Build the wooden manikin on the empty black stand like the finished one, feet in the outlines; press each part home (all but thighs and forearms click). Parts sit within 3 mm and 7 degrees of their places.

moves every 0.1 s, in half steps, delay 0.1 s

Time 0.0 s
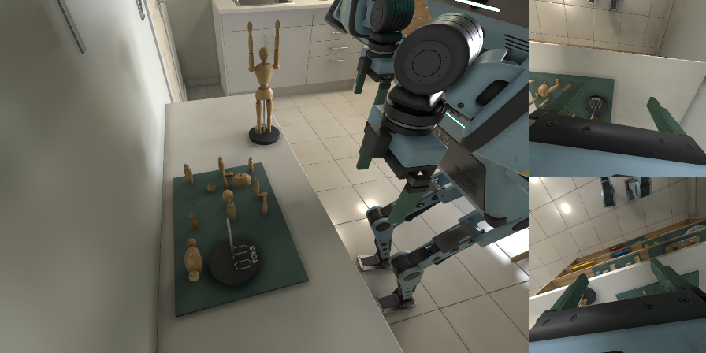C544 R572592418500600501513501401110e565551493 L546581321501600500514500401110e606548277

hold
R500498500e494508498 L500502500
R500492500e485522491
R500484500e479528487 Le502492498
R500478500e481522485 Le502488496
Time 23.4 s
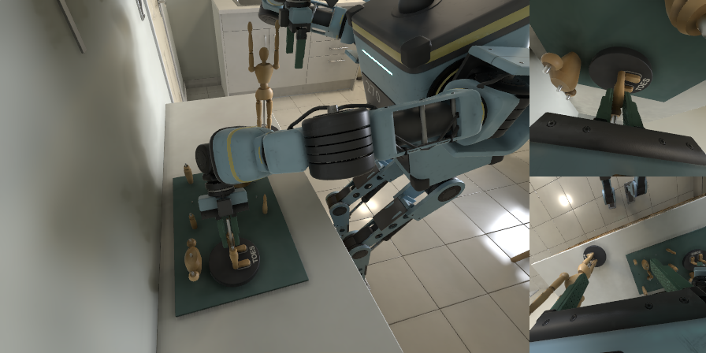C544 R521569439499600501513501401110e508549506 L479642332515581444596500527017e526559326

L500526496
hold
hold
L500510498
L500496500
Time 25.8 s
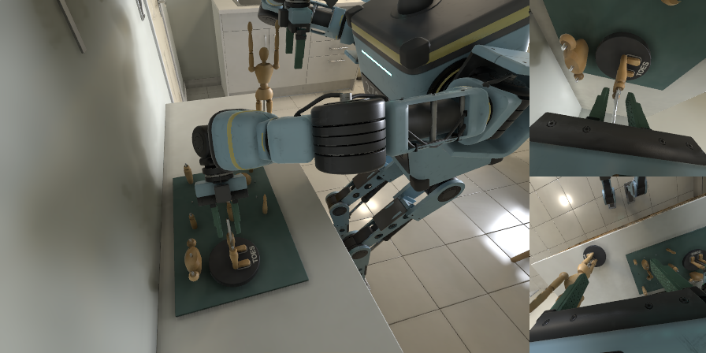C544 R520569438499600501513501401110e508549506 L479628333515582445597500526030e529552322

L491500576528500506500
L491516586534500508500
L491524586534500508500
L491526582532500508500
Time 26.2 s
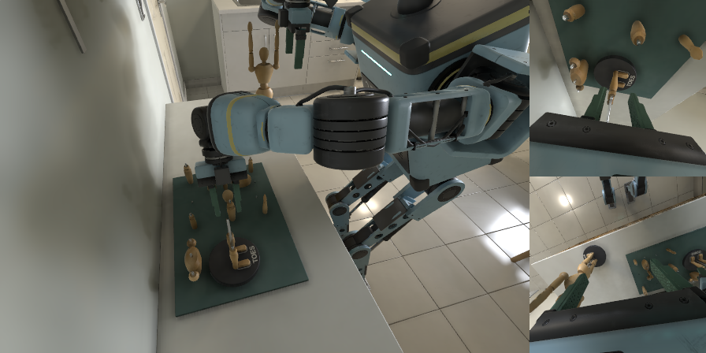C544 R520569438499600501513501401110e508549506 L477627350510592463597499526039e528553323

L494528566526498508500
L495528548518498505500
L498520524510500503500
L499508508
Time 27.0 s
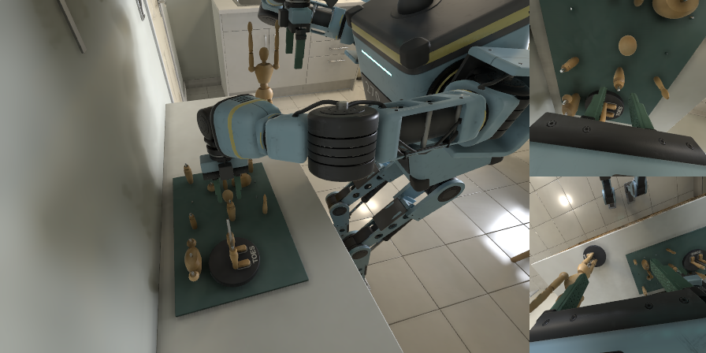C544 R520569438499600501513501401110e508549506 L476634363506598480597500526039e527557324

L498556500
L500554500
L500546500
L500534500
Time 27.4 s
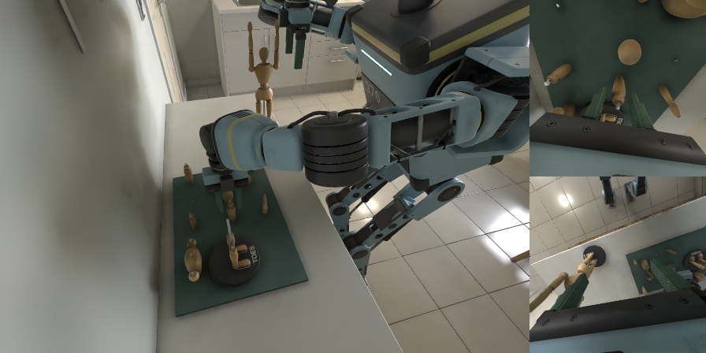C544 R520569438499600501513501401110e508549506 L476646363506598479597499526039e526563327

L500518500
hold
hold
L500500498500500500461
hold
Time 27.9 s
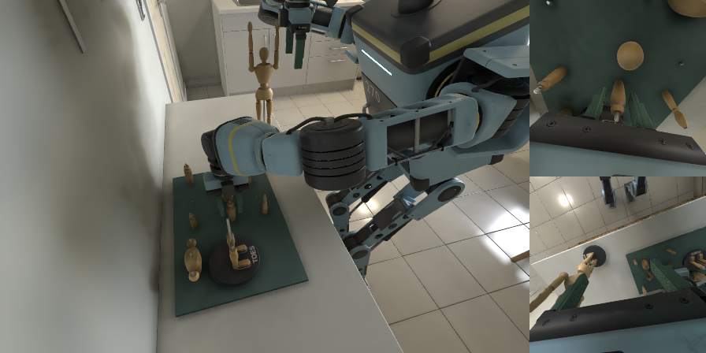C544 R520569438499600501513501401110e508549506 L476649363506598479597500526039e526565327

hold
hold
hold
hold
L500480500
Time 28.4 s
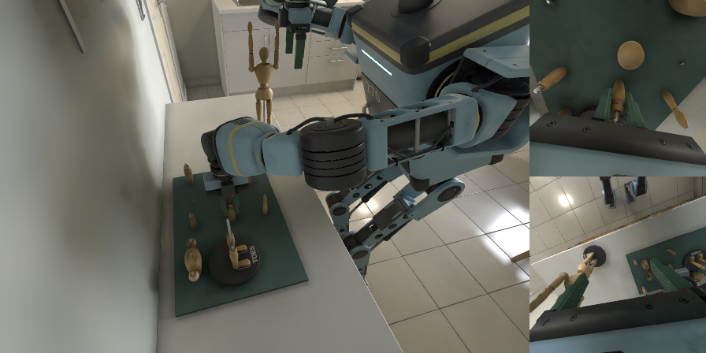C544 R520569438499600501513501401110e508549506 L476649362506598479597500526021e526565327

L500460498
L501442486
L504436470
L505430452
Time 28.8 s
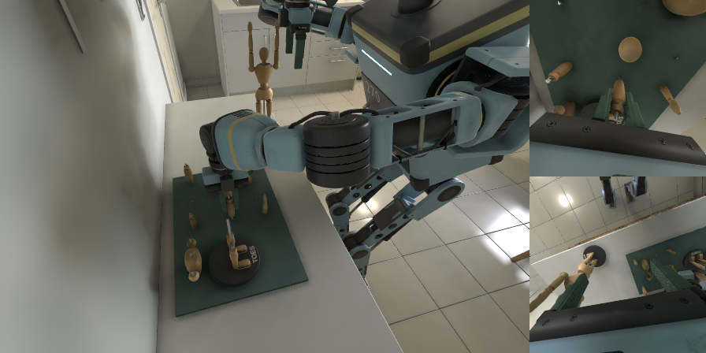C544 R520569438499600501513501401110e508549506 L476640360506598479597500526021e528558323

L506432438
L506436430
L508444430
L508454434e531472460
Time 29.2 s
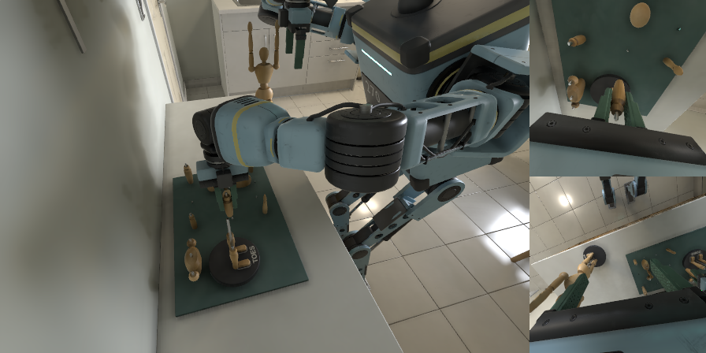C544 R520569438499600501513501401110e508549506 L477625347506598480597500526021e535551312

L506464440e528478466
L503480448e522490473
L505496458e517496479
L502500476e511496489
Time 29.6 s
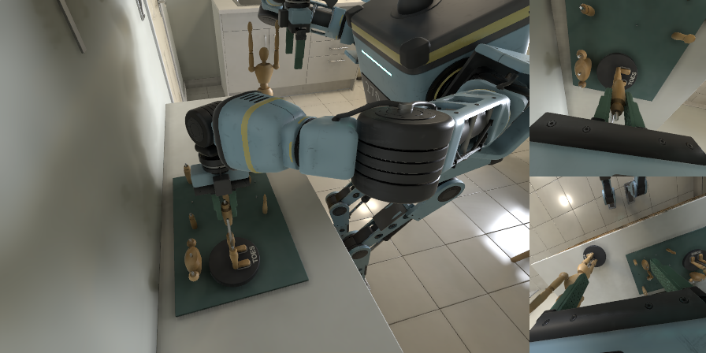C544 R520569438499600501513501401110e508549506 L479619335506598480597499526021e540548306

Le502504496
hold
hold
L500502502
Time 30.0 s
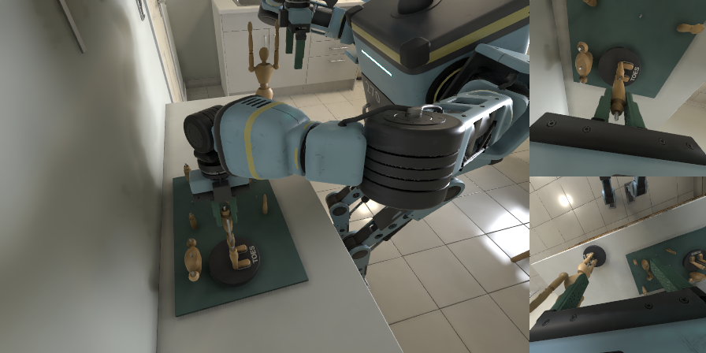C544 R520569438499600501513501401110e508549506 L479619333506598480597499526021e540549305

L502508502
L502512502
L500512502
L500514500
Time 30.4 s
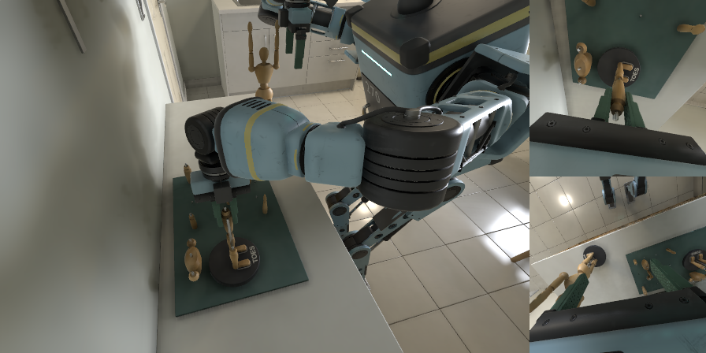C544 R520569438499600501513501401110e508549506 L479621333506598480597499526021e540550305

L500516500
L500516500
L500514500
L500508500
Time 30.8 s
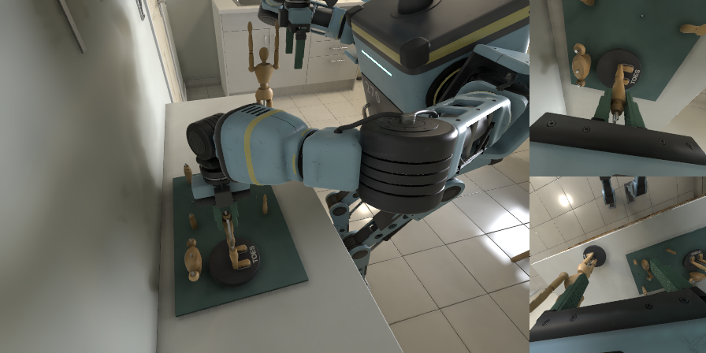C544 R520569438499600501513501401110e508549506 L479624333506598480597500526021e539551305

hold
hold
L500502500
L500500500500500500512
hold
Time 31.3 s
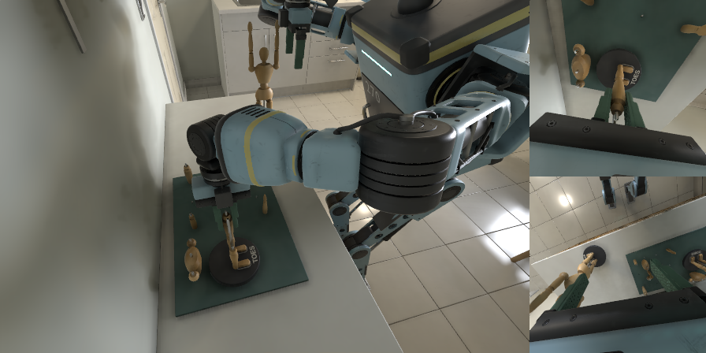C544 R520569438499600501513501401110e508549506 L479624333506598479597500526022e539551305

hold
hold
hold
hold
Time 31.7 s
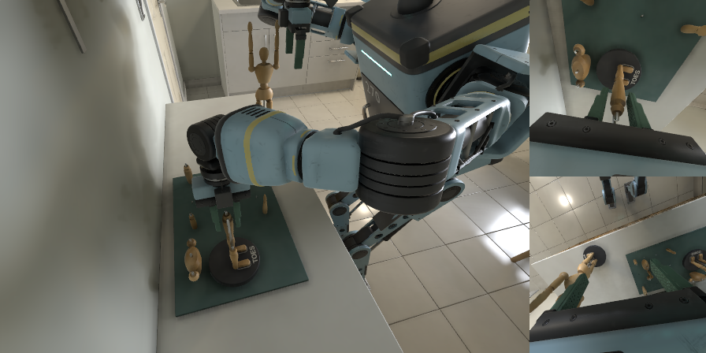C544 R520569438499600501513501401110e508549506 L479624333506598479597500526033e539551305

hold
L500478500
L500452500
L500432502
L500428504
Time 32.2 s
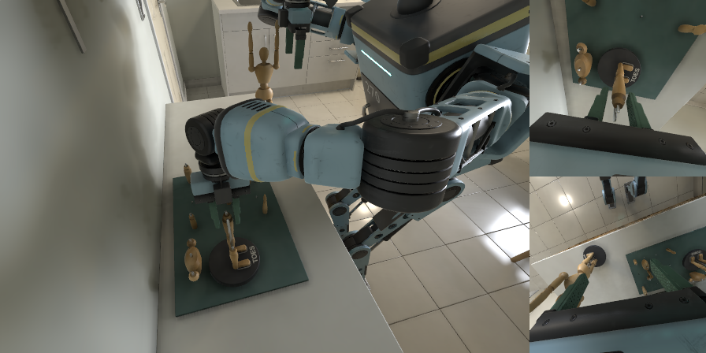C544 R520569438499600501513501401110e508549506 L479618333506598480597500526033e540547305

L489442517504496500500e495472514
L478466537508490502506e482484527
L462492564512482505500e469498542
L450510587518476505500
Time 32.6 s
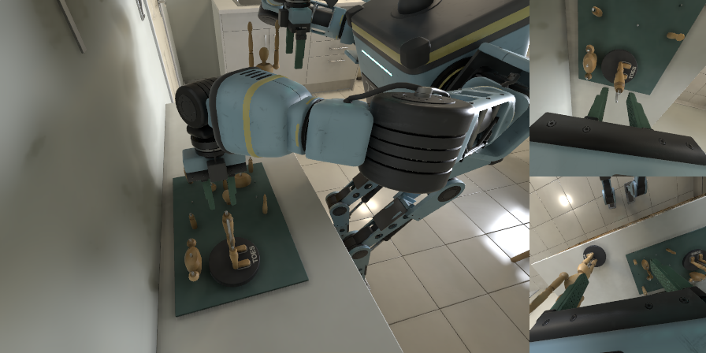C544 R520569438499600501513501401110e508548506 L476607339505599484595500531033e537544310

L446522595520474507500
L446526591521472509500
L446528587521472513500
L449530583521470513500
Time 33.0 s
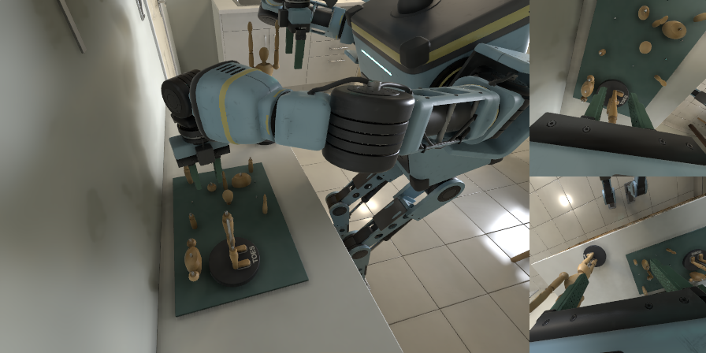C544 R520569438499600501513501401110e508549506 L464612359501600499587499549039e529549322

L451530581519470515500
L451532579519470515500
L449532579519472517500
L449534579517472517500
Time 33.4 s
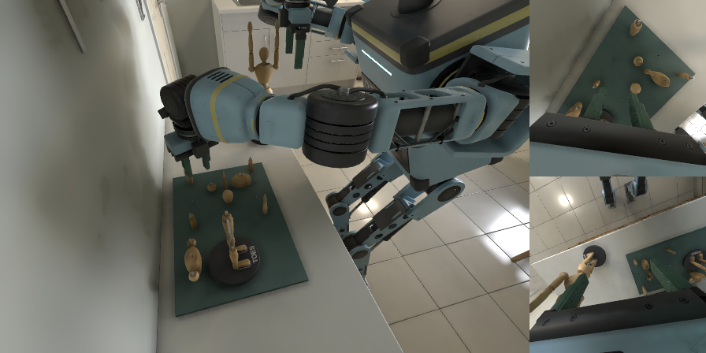C544 R520569438499600501513501401110e508549506 L453618376490599512574500567039e524556332

L447536581515472519500
L447540581515472519500
L451538573513476517500
L458536561509480515500
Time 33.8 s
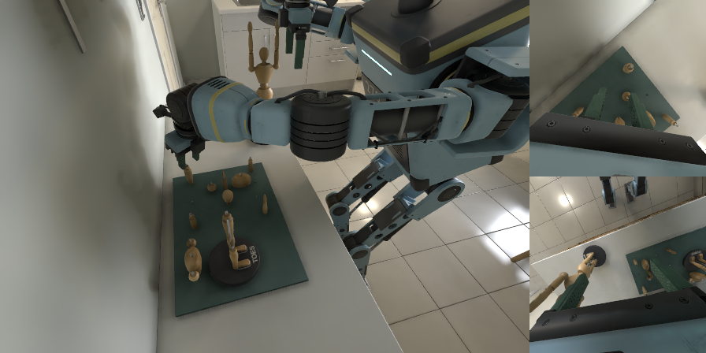C544 R520569438499600501513501401110e508549506 L442627393474595519559500581039e521563345

L467534548505486512500
L474530536503490508500
L485518519
L496506506502498502500
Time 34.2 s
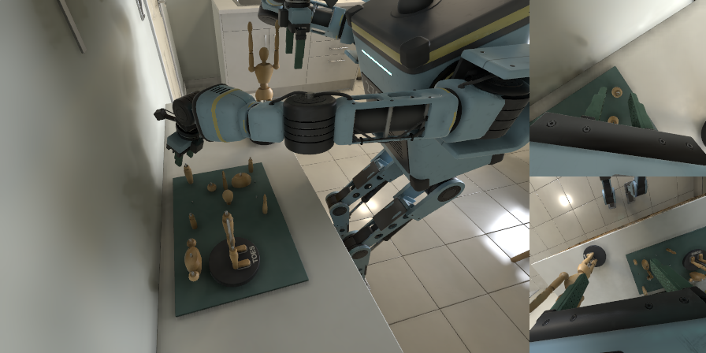C544 R520569438499600501513501401110e508549506 L436633402466592520551500586039e520567354

hold
hold
L498522498
L498546498498500502500
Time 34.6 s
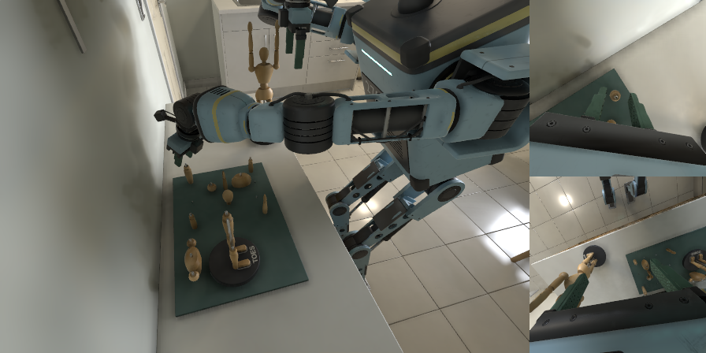C544 R520569438499600501513501401110e508549506 L435634403465591520550500587039e521569355

L500558498
L500554498500500500500
L500546498
L500536500
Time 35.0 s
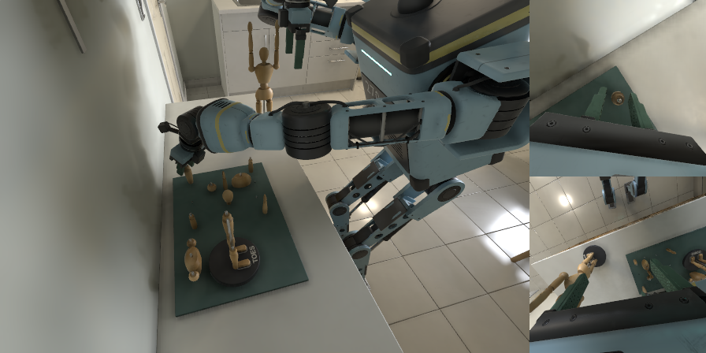C544 R520569438499600501513501401110e508549506 L436645402465592520550501587039e521576358

L500518500
hold
L500500500
L500500500500500500461
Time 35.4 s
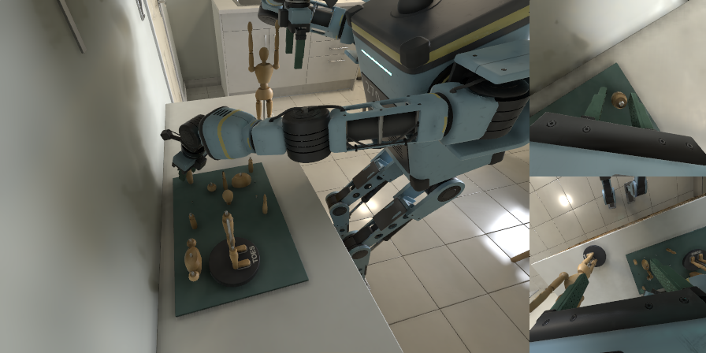C544 R520569438499600501513501401110e508549506 L436649402465592520550501587039e522577359

hold
L500500500
hold
hold
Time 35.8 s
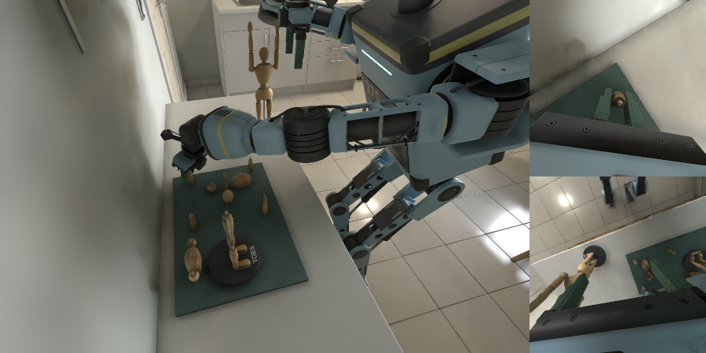C544 R520569438499600501513501401110e508549506 L435649402465592520550501587021e522578359

hold
L500476500
L502452496
L505428486500504500500
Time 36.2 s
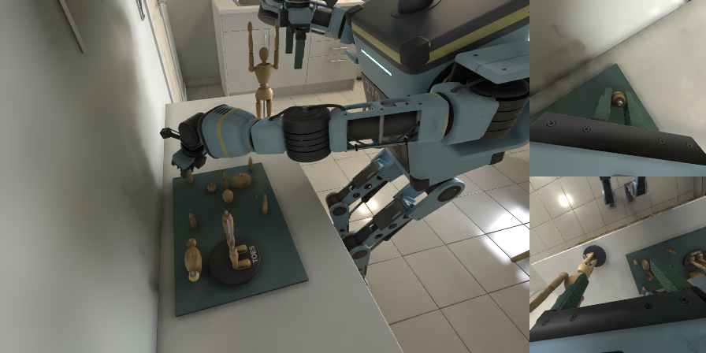C544 R520569438499600501513501401110e508549506 L435644402465591520550501587021e521574356

L512420475500510500500e498440440
L521414457500514498500
L528416442500514498500
L534420430502516498500
